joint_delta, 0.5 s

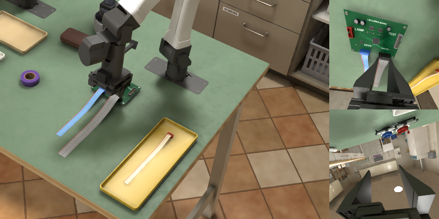R joints -9 -47 159 -4 76 0, 353 -305 134, 95 10 -30, -8 99 8, 75. L joints 20 -9 130 49 94 20, 262 220 40, 17 0 -99, 0 100 0, 29. Camera 1180 862 1148, -61 -32 -72, -53 84 8

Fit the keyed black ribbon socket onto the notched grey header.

L488456482575528680490
